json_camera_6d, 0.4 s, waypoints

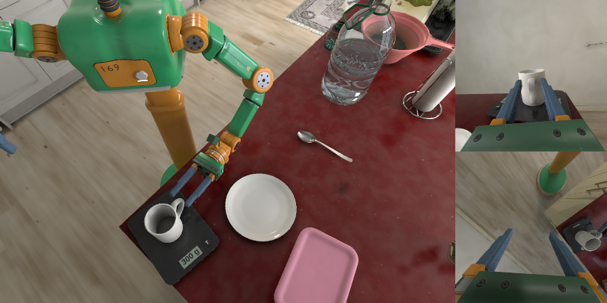R -496 -4 554, 4 50 86, 100 -7 0, 80. L -120 118 700, -55 65 -52, -83 -46 31, 40. Camera 755, -4 -51 -86
{"right": {"position": [-0.496, -0.004, 0.554], "rotation": [-0.061, -0.860, 0.506, 0.997, -0.072, -0.001], "gripper": 0.080}, "left": {"position": [-0.120, 0.118, 0.700], "rotation": [0.038, -0.605, -0.795, -0.834, -0.457, 0.308], "gripper": 0.040}}

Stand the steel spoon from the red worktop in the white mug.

{"right": {"position": [-0.495, -0.005, 0.554], "rotation": [-0.061, -0.860, 0.507, 0.997, -0.072, -0.001], "gripper": 0.080}, "left": {"position": [-0.067, 0.045, 0.676], "rotation": [0.053, -0.528, -0.848, -0.891, -0.408, 0.199], "gripper": 0.040}}
